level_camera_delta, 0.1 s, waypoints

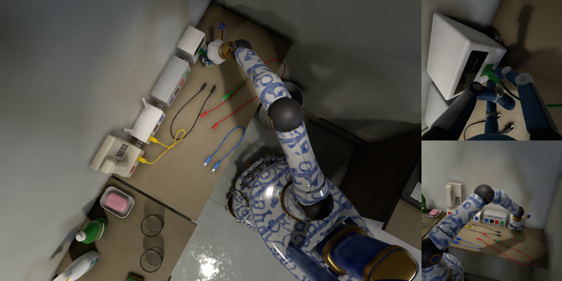R -34 1307 500, -51 81 29, 70 59 -40, 22, tips 0 29 102, 14 5 147, -12 6 146. Base. Camera 1360, -1 99 11, 100 1 0

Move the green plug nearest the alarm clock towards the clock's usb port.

R495502501497497508484t500500499i481495491m518493490 B501499500
